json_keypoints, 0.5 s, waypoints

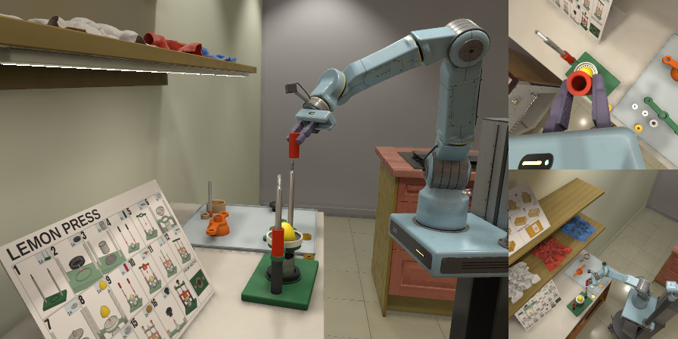R 574 180 353, 64 42 -64, 55 -84 0, 25. Base. Camera 733 1178 495, -6 -97 -22, -100 6 1
{"arm": {"points": [497.2, 129.0, 430.4, 561.7, 198.4, 353.4, 586.3, 160.8, 353.2]}, "base": [0.0, 0.0, 0.000]}

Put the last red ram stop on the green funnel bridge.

{"arm": {"points": [500.1, 124.1, 420.9, 566.2, 191.1, 343.9, 587.7, 158.3, 343.7]}}
